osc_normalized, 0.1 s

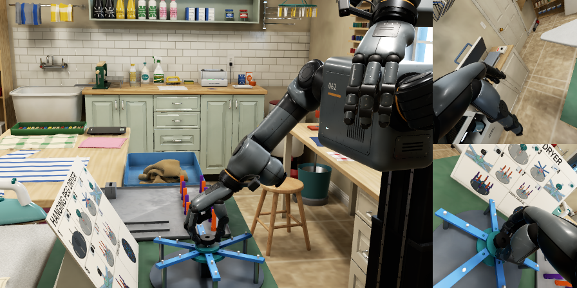R 474 -23 100, -2 2 -100, 98 -22 -2, 29, tips 16 22 123, 26 70 124, 6 67 124, -14 42 56. L 361 397 481, -1 0 -100, -73 -69 0, 96, tips 17 13 122, 29 -106 123, 6 -107 125, -18 -107 121. Base. Camera 808 1005 605, -32 -92 -24, -95 32 2

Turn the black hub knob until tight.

[0.004, -0.004, -0.006, 0.000, 0.000, 0.000, 0.69, -0.003, -0.014, 0.006, 0.000, 0.000, 0.000, 0.000, 0.000, 0.000, 0.000, 0.000, 0.000, 0.000, 0.000, 0.000, 0.000, 0.000, 0.000, -1.00, 0.000, 0.000, 0.000, 0.000, 0.000, 0.000, 0.000, 0.000, 0.000, 0.000, 0.000, 0.000, 0.000, 0.000, 0.000]
